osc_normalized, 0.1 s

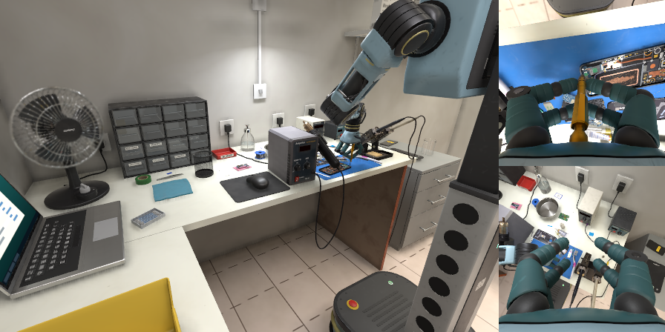R 470 -222 1169, 58 27 -77, 42 -91 0, 35, tips 19 -26 131, 19 26 131, -19 26 131, -19 -26 131. L 410 -44 788, 0 0 -100, 14 99 0, 6, tips 19 11 109, 19 -11 109, -19 -7 107, -19 7 107. Base. Camera -353 844 1214, 82 -41 -39, -46 -89 -2

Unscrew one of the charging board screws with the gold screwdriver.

[0.000, 0.000, 0.000, 0.000, 0.000, 0.000, 0.38, 0.000, 0.000, 0.000, 0.000, 0.000, 0.000, 0.000, 0.000, 0.000, 0.000, 0.000, 0.000, -0.003, -0.009, -0.001, 0.000, 0.001, -0.152, 0.78, 0.000, 0.012, 0.001, 0.000, -0.012, 0.001, 0.000, -0.010, 0.000, 0.000, 0.010, 0.000, 0.000, 0.000, 0.000]
